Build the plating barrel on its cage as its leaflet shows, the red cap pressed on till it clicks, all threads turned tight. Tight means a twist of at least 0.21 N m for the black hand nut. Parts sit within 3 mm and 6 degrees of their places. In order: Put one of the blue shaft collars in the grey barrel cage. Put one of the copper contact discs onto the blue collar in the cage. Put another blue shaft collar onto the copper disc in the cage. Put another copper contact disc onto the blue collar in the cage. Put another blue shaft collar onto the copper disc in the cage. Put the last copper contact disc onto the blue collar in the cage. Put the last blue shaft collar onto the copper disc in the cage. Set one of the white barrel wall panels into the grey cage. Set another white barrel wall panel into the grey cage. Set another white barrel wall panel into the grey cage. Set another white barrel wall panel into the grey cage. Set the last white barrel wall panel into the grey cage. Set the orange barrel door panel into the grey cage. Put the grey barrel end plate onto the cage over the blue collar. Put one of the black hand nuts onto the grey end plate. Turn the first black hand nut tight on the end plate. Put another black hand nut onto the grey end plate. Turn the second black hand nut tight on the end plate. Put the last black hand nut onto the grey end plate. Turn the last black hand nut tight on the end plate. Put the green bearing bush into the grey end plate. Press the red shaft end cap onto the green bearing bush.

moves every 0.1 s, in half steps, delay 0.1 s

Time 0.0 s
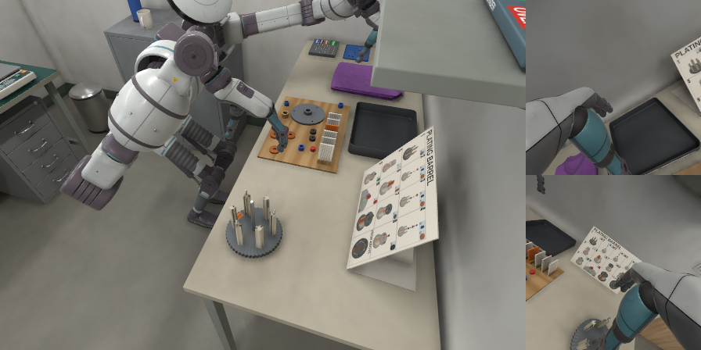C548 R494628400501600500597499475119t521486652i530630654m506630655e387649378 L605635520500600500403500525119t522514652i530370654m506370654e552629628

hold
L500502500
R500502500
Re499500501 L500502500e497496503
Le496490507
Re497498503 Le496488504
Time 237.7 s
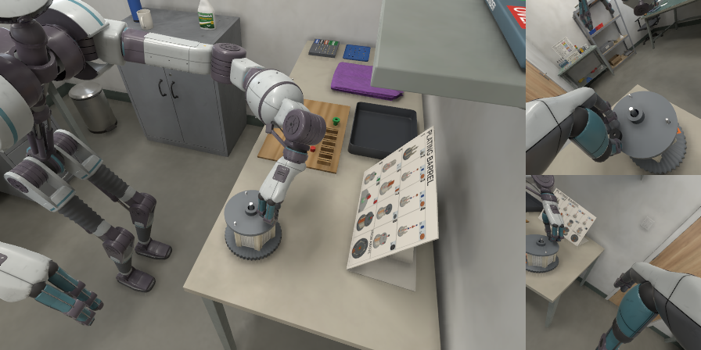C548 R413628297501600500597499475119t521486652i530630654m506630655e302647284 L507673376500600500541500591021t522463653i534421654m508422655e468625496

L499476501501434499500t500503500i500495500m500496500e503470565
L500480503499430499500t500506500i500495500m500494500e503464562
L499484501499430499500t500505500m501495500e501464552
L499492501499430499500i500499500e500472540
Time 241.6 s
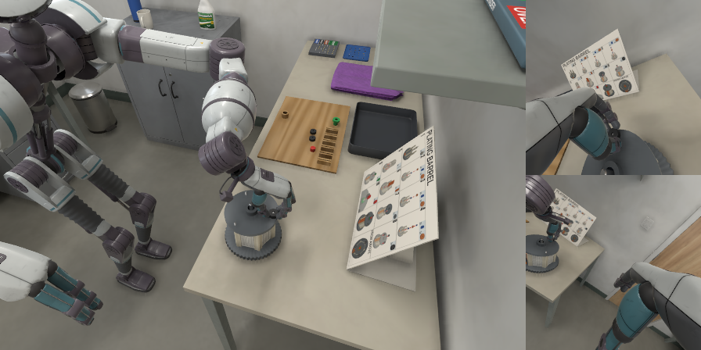C548 R413628297501600500597499475119t521486652i530630654m506630655e302647284 L506675375500600500401500488017t522460653i533424654m508421654e468619487

L501500501500540500500t503467487i498514495m500516493e504490541
L503500503500552500500
L503500503499564501500
L504500501499570501500e500494565
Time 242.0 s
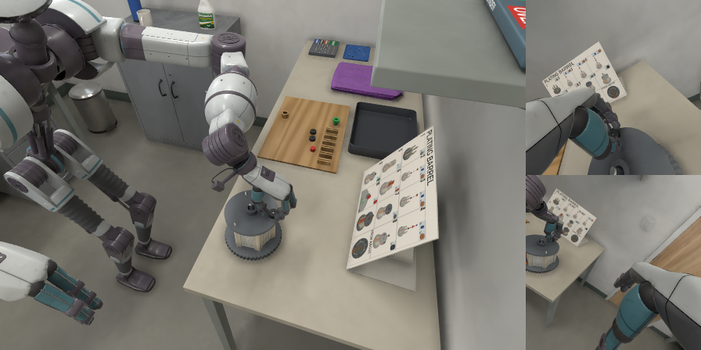C548 R413628297501600500597499475119t521486652i530630654m506630655e302647284 L506675375500600501403500525016t523460653i534425654m509421654e469617497

L503500500499574501500
L503500500499572501500
L503498500497560500500t499467487m499514494e497498540
L503498500497546500500
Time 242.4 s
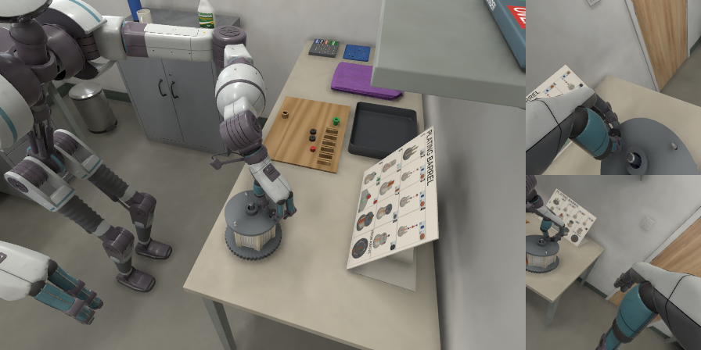C548 R413628297501600500597499475119t521486652i530630654m506630655e302647284 L506675375500600501427500568016t524460653i534424654m509422654e469616507

L504498499497538500500
L504500499497536500500
L503500500499536501500
L503498500499538501500
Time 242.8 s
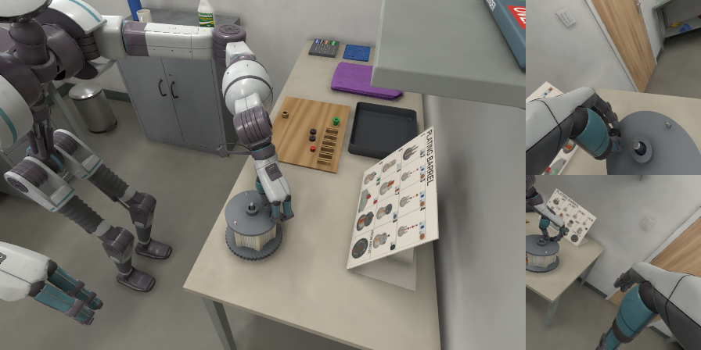C548 R413628297501600500597499475119t521486652i530630654m506630655e302647284 L506675375501600500448500585016t525460653i534423654m508422654e468617510

L501500499499538501500t497467486i498516494e500500503
L501500499500538500500
L501500499500536500500
L503500497499536501500
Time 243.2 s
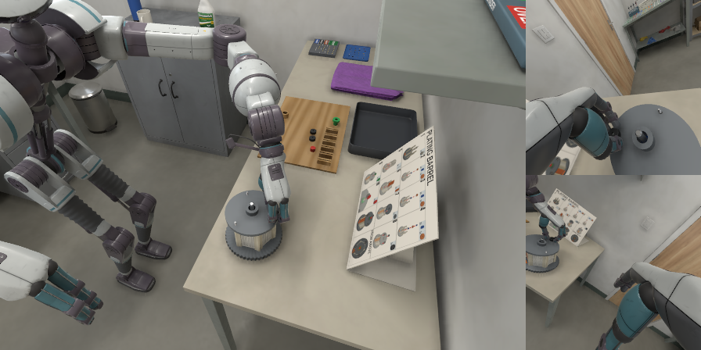C548 R413628297501600500597499475119t521486652i530630654m506630655e302647284 L506675376501600500472500596015t525459653i535424654m508422654e468617510

L503500497499538501500
L501500499500538500500t495469487i496515495
L501500499500538500500
L500500497500538500500e500510475
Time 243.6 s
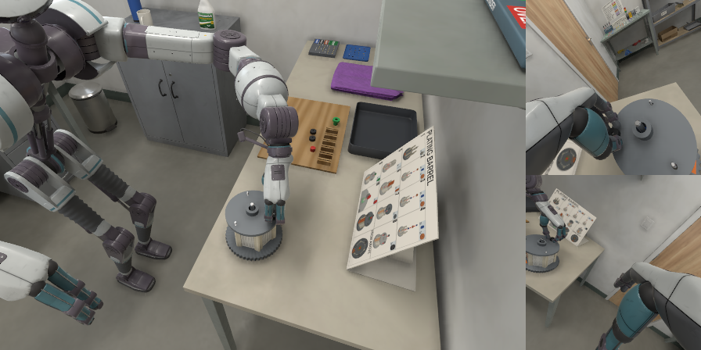C548 R413628297501600500597499475119t521486652i530630654m506630655e302647284 L507675375501600500499500600015t525458653i534423654m508422654e468621506

L500500497500538500500
L500500497501536501500
L499500499501524501500
L499500499t493470487i497516494
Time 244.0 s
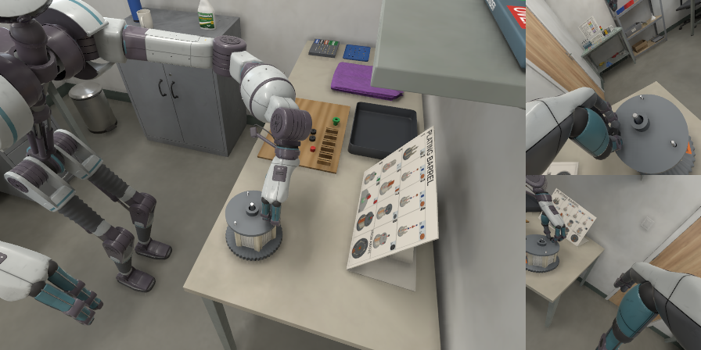C548 R413628297501600500597499475119t521486652i530630654m506630655e302647284 L507675375500600499522501598015t526458653i534423654m507422654e468623501

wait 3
Lt496478492i498513496m501510496
Lt497492498i499504499m500504499
Lt500501500i500499500m500499500
hold
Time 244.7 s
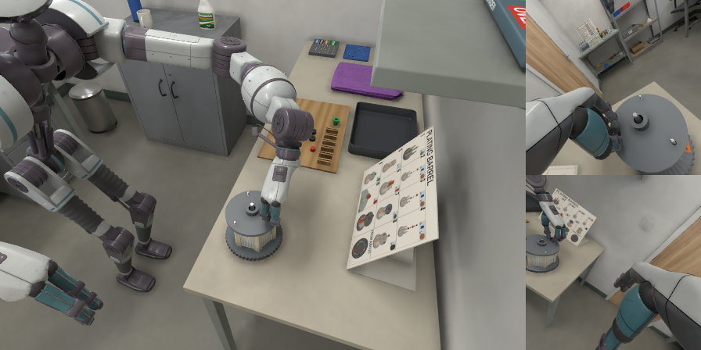C548 R413628297501600500597499475119t521486652i530630654m506630655e302647284 L507674375500600500522500598017t526459653i534422655m507422654e468623501

Lt499501500m500499500
Li500499500m500499500
Lt499502500i500497500m500497500
Lt499504500i500495500m500495500
hold
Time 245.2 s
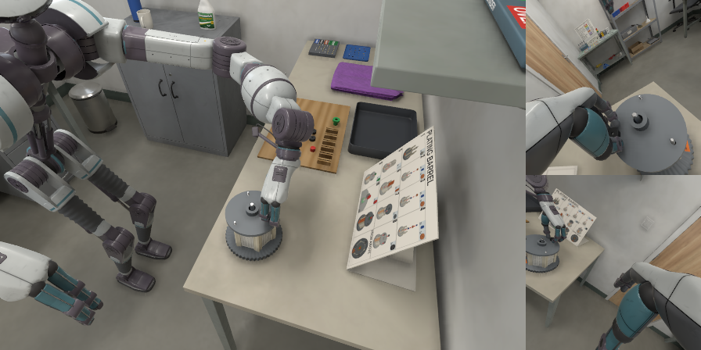C548 R413628297501600500597499475119t521486652i530630654m506630655e302647284 L507675375500600500523500597023t526462653i534418655m507418654e468623501

Li500499500
L500496500m500501500
L501474501m500503500
L504454507500496500500t499503500i500499500m501501500
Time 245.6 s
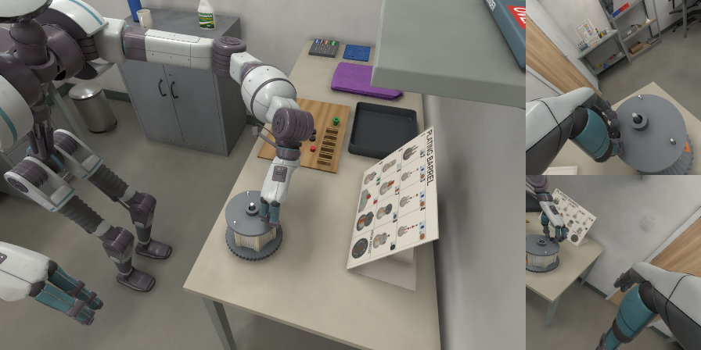C548 R413628297501600500597499475119t521486652i530630654m506630655e302647284 L507673375500600500523500597027t525464653i534417655m507417654e468622501

L514456542500480500500t498504500i499498500m501499500e503468551
L525474582500464500500t497504500m502498500e495472595
L535496612500454500500m501498500e485484619
L536516622499450501500i500499500e475492626
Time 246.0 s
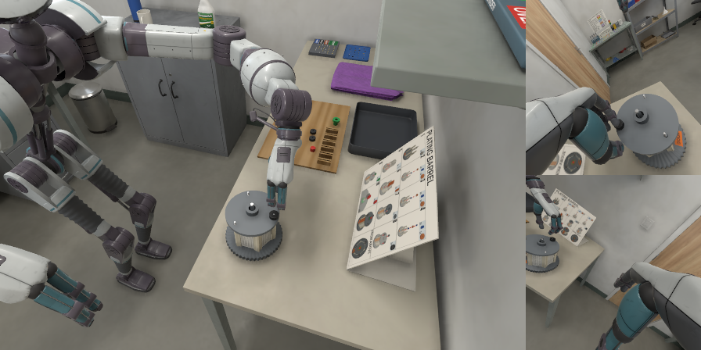C548 R413628297501600500597499475119t521486652i530630654m506630655e302647284 L512666390501600501500499600032t523468653i533415655m509416654e467617518

L538530623499448501500t499501500e471496619
L538530620500448500500e466494613
L536526619500450500500e463496602
L538526620500450500500e461498592
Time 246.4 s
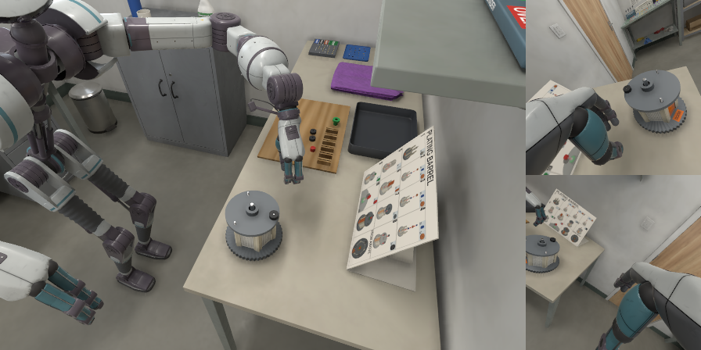C548 R413628297501600500597499475119t521486652i530630654m506630655e302647284 L520672417500600500462500592034t522469653i534415655m509415654e460616542

L538528620500448500500e459498586
L536528622501448499500e457498582
L538526620501448499500e459500572
L538528620500448500500e460504562
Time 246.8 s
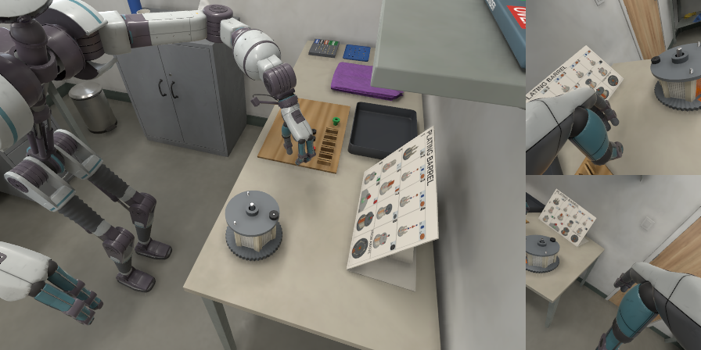C548 R413628297501600500597499475119t521486652i530630654m506630655e302647284 L528679443500600500429500570034t522469653i534415655m509415654e451616560

L538526620500448500500e460502556
L539526622503448500500e463502551
L539528622503448500500e467508541
L539528619501448499500e470508535
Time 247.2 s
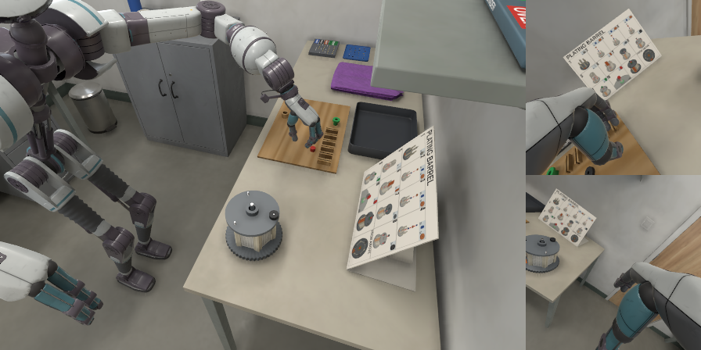C548 R413628297501600500597499475119t521486652i530630654m506630655e302647284 L536684469500600499407500538034t522469653i534415655m509415654e442617571

L540526620501448499500e473502532
L538530620503448500500e477504525
L536528616503450500500e482506518
L535528606501454499500e487506513
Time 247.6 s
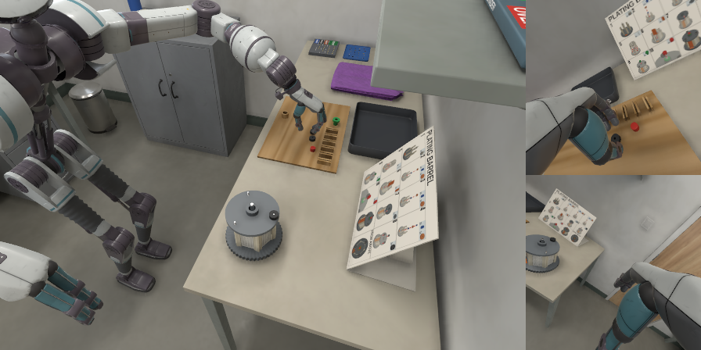C548 R413628297501600500597499475119t521486652i530630654m506630655e302647284 L544690495500600499400500500034t522469653i534415655m509415654e437617577

L524534575503468500500
L514534542503482500500
L507520516
L501508501501498499500
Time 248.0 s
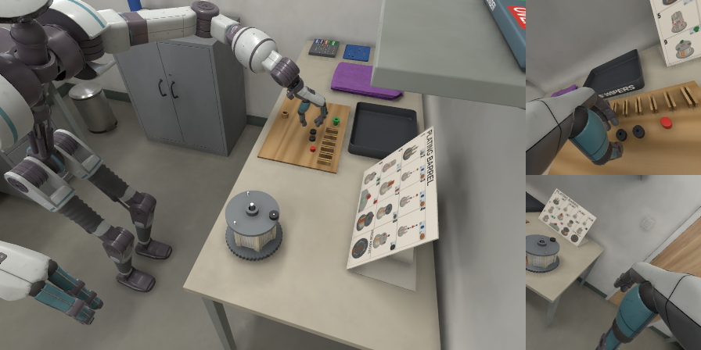C548 R413628297501600500597499475119t521486652i530630654m506630655e302647284 L548696507500600499401500483034t522469653i534415655m509415654e436619578

hold
hold
hold
hold
L510520499
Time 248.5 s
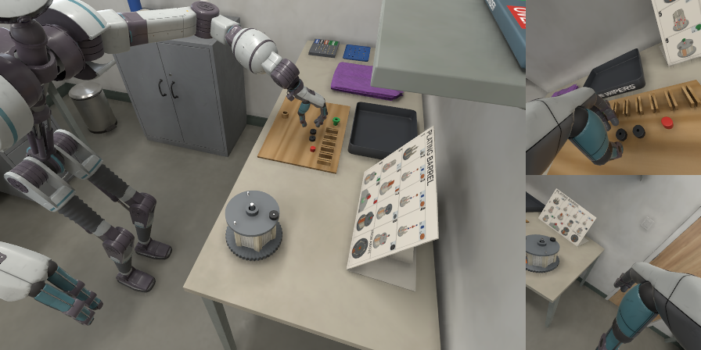C548 R413628297501600500597499475119t521486652i530630654m506630655e302647284 L548696507501600500401501483034t522469653i534415655m509415654e436620578

L518536496501500501500
L517542494
L511534497t499499500i500502500m500501500
L503522500t499495500i500505500m500505500
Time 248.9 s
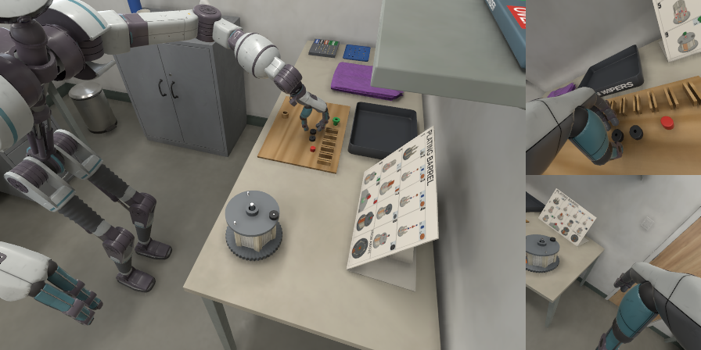C548 R413628297501600500597499475119t521486652i530630654m506630655e302647284 L551703506500600500401500483034t522469653i534415655m509415654e438623575

L500510500t500492500i500508500m500508500
Lt500490500i500510500m500510500
Lt500498500i500502500m500501500
Lt501486496i499506498m500505497
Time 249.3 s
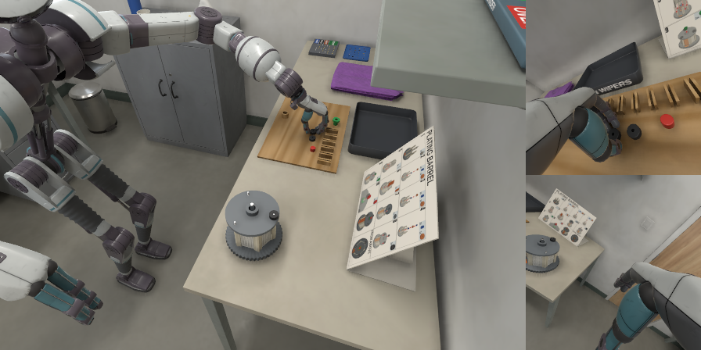C548 R413628297501600500597499475119t521486652i530630654m506630655e302647284 L551705506500600500401500483020t521463654i534423655m509422655e438624574

Lt503474490i498511495m499511494
L499492501t504468487i498515494m499515493
L499482501
L500484500i497517495m500516494
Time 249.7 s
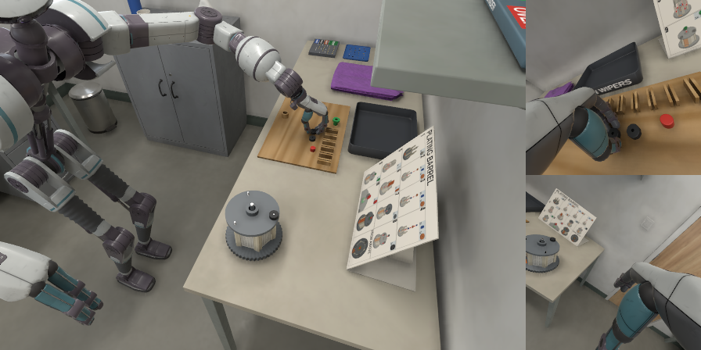C548 R413628297501600500597499475119t521486652i530630654m506630655e302647284 L551704506500600500401500483016t522459652i534423654m508422654e438623575

Lt503471489
Li497517494m500516493
hold
L500496500
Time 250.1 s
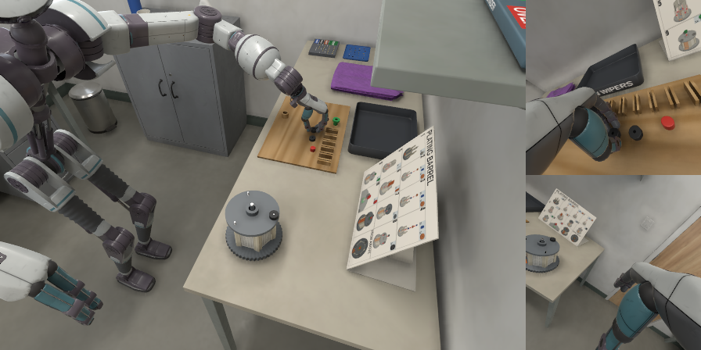C548 R413628297501600500597499475119t521486652i530630654m506630655e302647284 L551703506500600500401500483016t522459652i534423654m509422654e438623575

L500472500e500484503
L496448493500498500500e501476504
L479432462500490500500e507474499
L459434431500482500500
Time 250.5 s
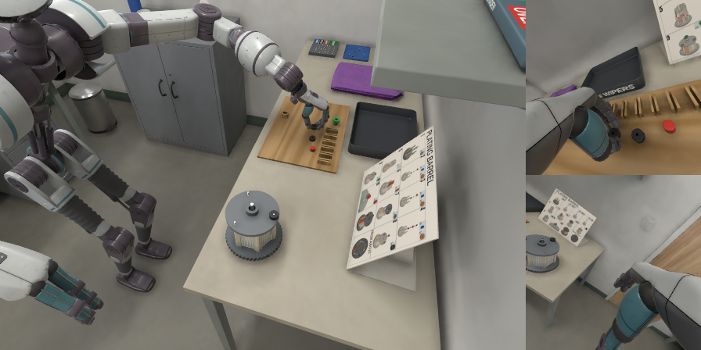C548 R413628297501600500597499475119t521486652i530630654m506630655e302647284 L550696505500600500402500482016t522460652i534423654m509422654e438619575

L444444404500476500500
L435466389500472500500e538502451
L433476384503472500500e547506437
L431476382503472500500e551504427
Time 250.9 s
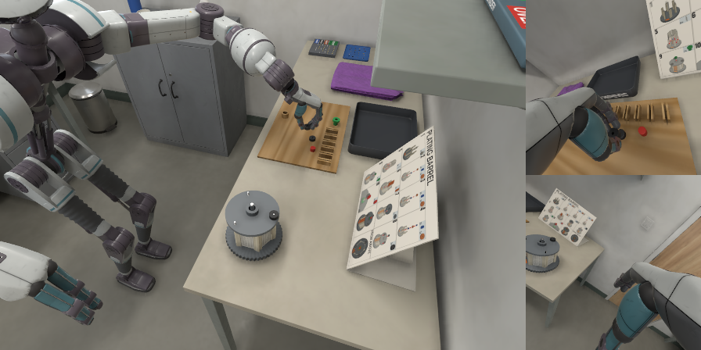C548 R413628297501600500597499475119t521486652i530630654m506630655e302647284 L538685484501600499407501464016t522460652i534424654m509422654e445619567

L430478384501470501500e553506420
L430474384501470501500e554508407
L430476384501472501500e553512397
L430476381503472500500e553504386
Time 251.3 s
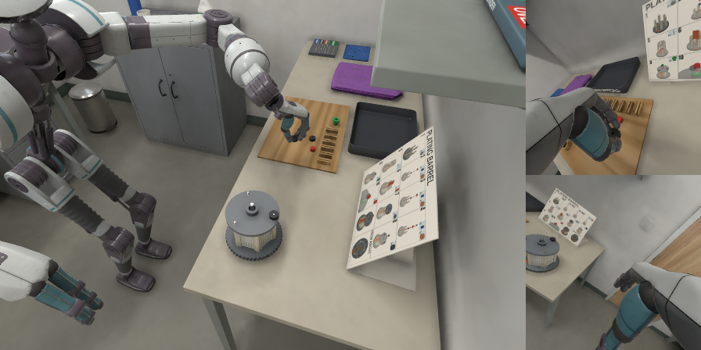C548 R413628297501600500597499475119t521486652i530630654m506630655e302647284 L523680459502600500416502445016t522460652i534424654m509422654e456621549

L430478381503470500500e554470379
L430476381503470503500e553432372
L431472382503470503500e544408366
L430472384501472501500e533400357
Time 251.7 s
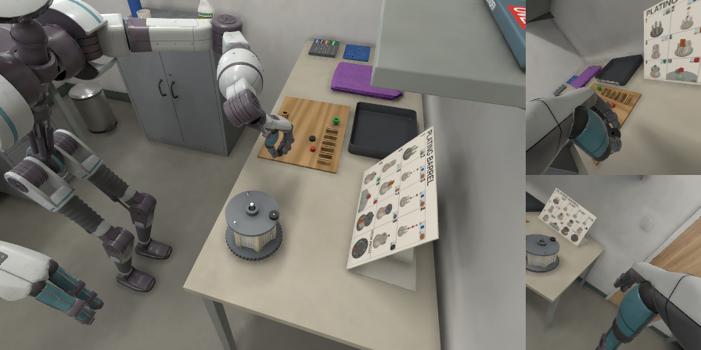C548 R413628297500600500597499475119t521486652i530630654m506630655e302647284 L508675434502600501430502428016t522460652i534424654m509422654e467609522

L430474384503472500500e520392350
L431476385503470503500e506392344
L433474387501470501500e491392343
L437476394501474501500e477398351
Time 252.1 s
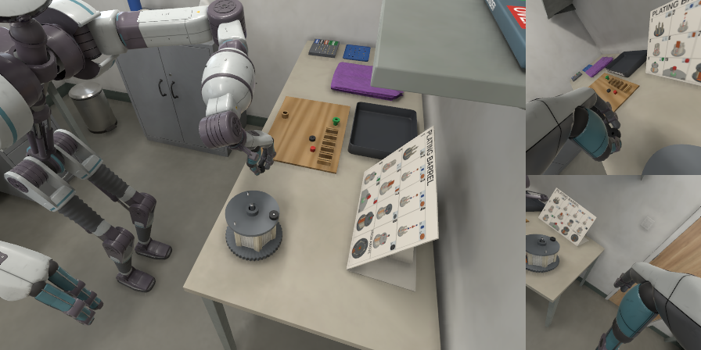C548 R413628297500600500597499475119t521486652i530630654m506630655e302647284 L493670410502600503447503415016t522460652i534424654m509422654e469587490

L452492421501480501500e475430387
L471506450500486500500e479456425
L486512480e490482462
hold
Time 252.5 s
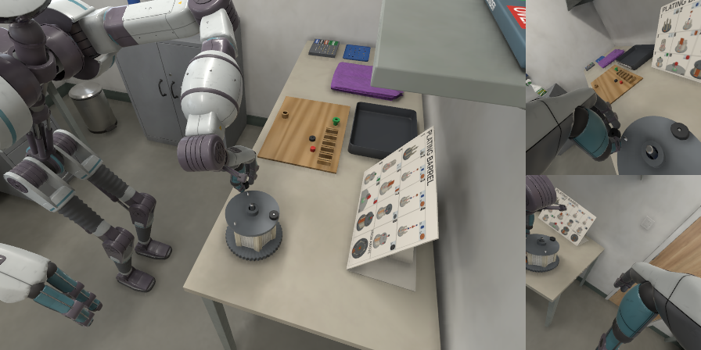C548 R413628297501600500597499475119t521486652i530630654m506630655e302647284 L484669395502600504459504409016t522460652i534424654m509422654e464576472

L501500501
hold
hold
hold
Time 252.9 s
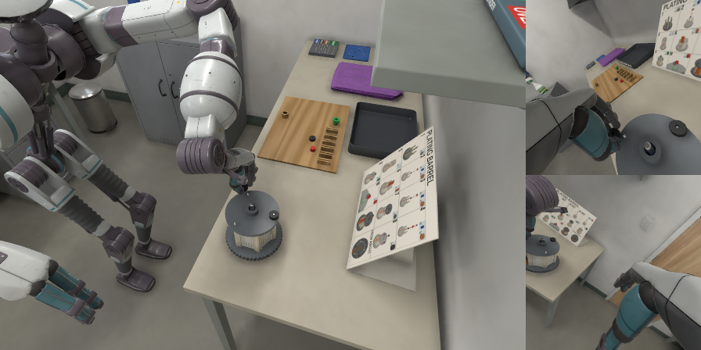C548 R413628297501600500597499475119t521486652i530630654m506630655e302647284 L484669395502600503459504409016t522460652i534424654m509422654e464576472

hold
hold
L511504497499500501500
L518506493
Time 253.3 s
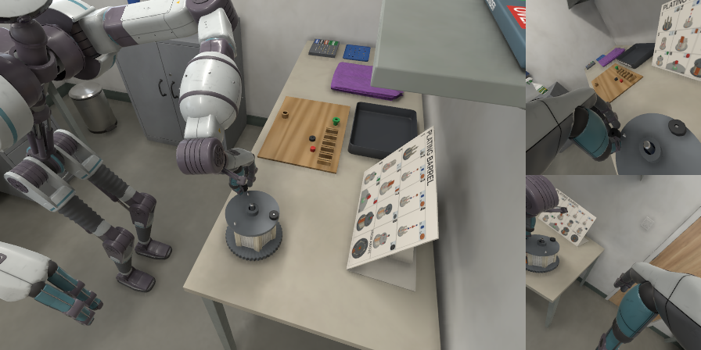C548 R413628297501600500597499475119t521486652i530630654m506630655e302647284 L484669395502600503459504409016t522460652i534424654m509422654e465576472

L517508494499500501500
L510508496
L504506499
L501506499
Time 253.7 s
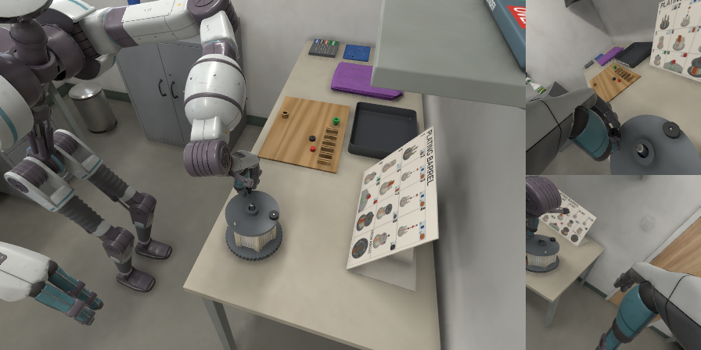C548 R413628297501600500597499475119t521486652i530630654m506630655e302647284 L487671394501600503459503409016t522460652i534424654m509422654e465578472

L500506500
L500506500
L500506500
L500506500
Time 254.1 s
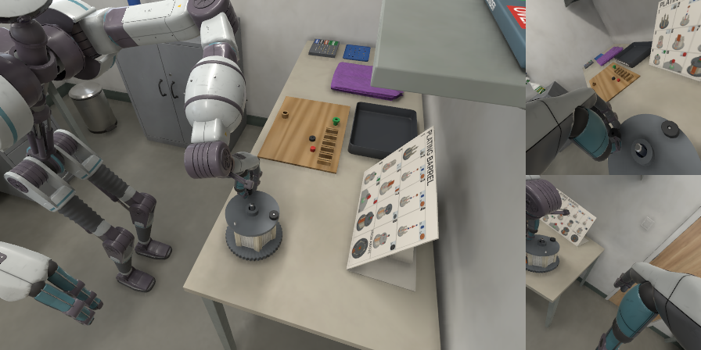C548 R413628297501600500597499475119t521486652i530630654m506630655e302647284 L487672393501600502459503409016t522460652i534424654m509422654e465579471

L500504500
hold
hold
L500504500
L500508500
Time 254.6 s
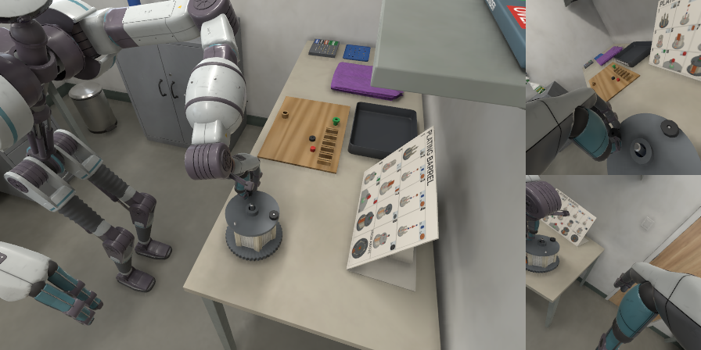C548 R413628297501600500597499475119t521486652i530630654m506630655e302647284 L487673393501600502459503409016t522460652i534424654m509422654e465579471

L500508500
L500506500
hold
hold
